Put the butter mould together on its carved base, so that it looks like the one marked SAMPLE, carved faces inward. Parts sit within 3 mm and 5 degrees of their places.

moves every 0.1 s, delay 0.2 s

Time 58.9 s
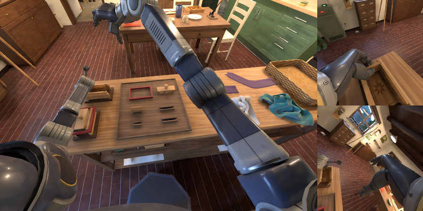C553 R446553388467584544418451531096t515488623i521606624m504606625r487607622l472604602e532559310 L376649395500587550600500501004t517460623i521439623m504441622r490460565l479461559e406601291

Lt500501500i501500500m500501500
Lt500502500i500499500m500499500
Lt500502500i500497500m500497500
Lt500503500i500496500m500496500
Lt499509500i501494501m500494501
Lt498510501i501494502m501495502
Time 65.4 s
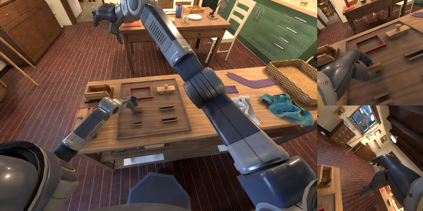C553 R446553388467584544418451531096t515488623i521606624m504606625r487607622l472604602e532559310 L464651359537593505514500401008t516462623i522439624m504439623r490460566l479461559e404614265

Lt502482493m500508496
Lt502481492
hold
hold
L501494499m501508496
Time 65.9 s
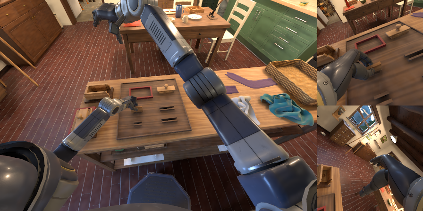C553 R446553388467584544418451531096t515488623i521606624m504606625r487607622l472604602e532559310 L464651359537593505514500401005t516460623i521440624m503440623r490460566l479461559e404614265

L501488498
L501484498
L500483499
L500486499
L501491499
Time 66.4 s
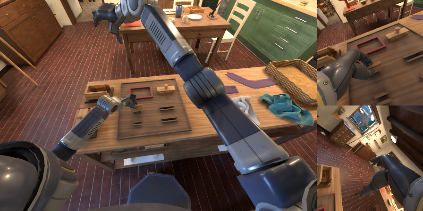C553 R446553388467584544418451531096t515488623i521606624m504606625r487607622l472604602e532559310 L464645359537593505514500401004t517459623i521439624m504441622r490460566l479461559e403613267

L502494499
L501495499
hold
hold
hold
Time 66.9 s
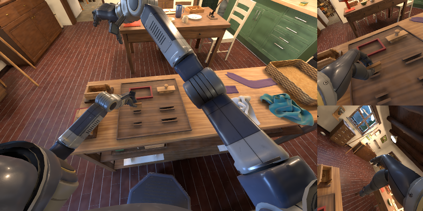C553 R446553388467584544418451531096t515488623i521606624m504606625r487607622l472604602e532559310 L464642358537593505514499401004t517459623i521439624m504441622r490460566l479461559e402612268

L497494502500497500500
L491488505500493500500
L483488510499487499500e498497507
L474491516499482499500e500497508
L467492521499476499500e503498511
L462491524499472498500e504497515
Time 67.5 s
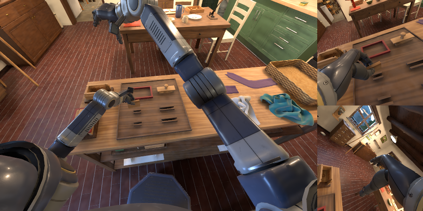C553 R446553388467584544418451531096t515488623i521606624m504606625r487607622l472604602e532559310 L458638363537592509528498404004t517459623i521439624m504441622r490460566l479461559e402611270

L459490526499470498500e504495520
L459489527499470498500e504491524
L459490527499470498500e505488526
L459490527499469498500e505486528
L459489526500469498500e506484530
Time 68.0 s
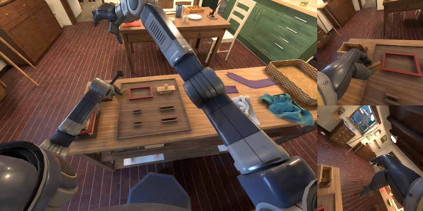C553 R446553388467584544418451531096t515488623i521606624m504606625r487607622l472604602e532559310 L436633377531591526573494432004t517459623i521439624m504441622r490460566l479461559e404608280

L460489526500470498500e507481532
L461490526500471498500e509479532
L464491524501472498500e511478532
L471495520501477499500
L478500515500483499500
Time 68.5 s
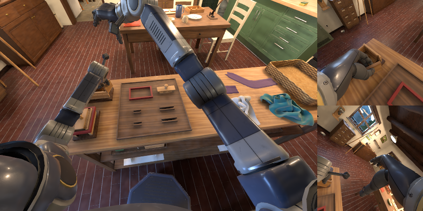C553 R446553388467584544418451531096t515488623i521606624m504606625r487607622l472604602e532559310 L411628394516590540599488487004t517459623i521439624m504441622r490460566l479461559e408597296

L487505508500490500500
L494508502501495500500
L499508499
L501505499
L501502499
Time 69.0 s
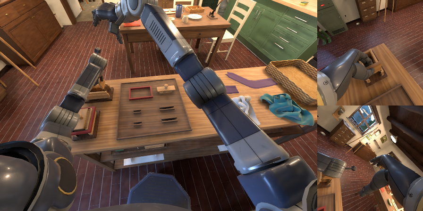C553 R446553388467584544418451531096t515488623i521606624m504606625r487607622l472604602e532559310 L404631399509590542599487506004t517459623i521439624m504441622r490460566l479461559e412594302

L501501499500500501500
hold
hold
hold
hold
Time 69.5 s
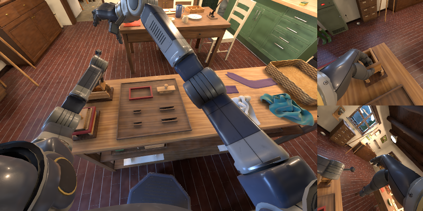C553 R446553388467584544418451531096t515488623i521606624m504606625r487607622l472604602e532559310 L404633399509590542599488505004t517459623i521439624m504441622r490460566l479461559e412594302

L501499498
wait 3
L502500498501501500500
L502502498
L502502498
L501502499
L501501499
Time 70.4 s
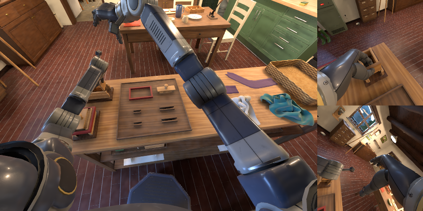C553 R446553388467584544418451531096t515488623i521606624m504606625r487607622l472604602e532559310 L404633399509590543599488505004t517459623i521439624m504441622r490460566l479461559e412595301

L500501498500501501500
L501500499500501503500
L503501499500500505500
L505501499499500507500
L506501499499500508500
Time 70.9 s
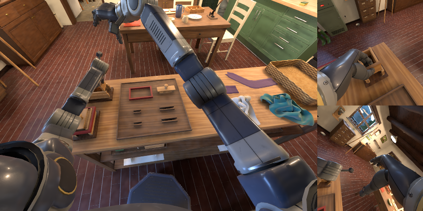C553 R446553388467584544418451531096t515488623i521606624m504606625r487607622l472604602e532559310 L404635399507590543599491504004t517459623i521439624m504441622r490460566l479461559e413596301

L505500500499500507500
L504500499499500504500
L502499499500500502500
hold
hold
